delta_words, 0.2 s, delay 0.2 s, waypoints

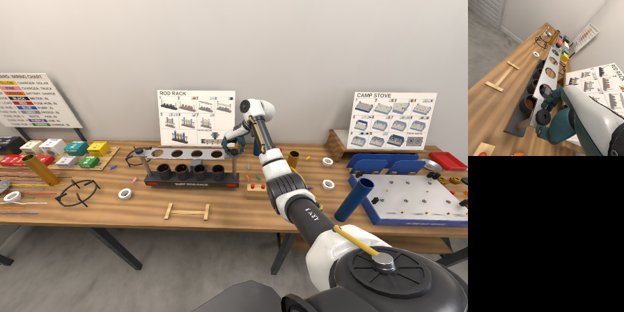R -1 512 597, 0 100 1, -99 0 16, 35, tips 15 22 124, 24 72 126, 6 72 125, -10 40 66, -22 40 58. Base. Head -28 42. Camera 763, 0 67 74, 100 0 0

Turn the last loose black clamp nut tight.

R up 1 near 1 ccw 2 open 1t500500500i500500500m500500500r500500500l501499501 B499501500
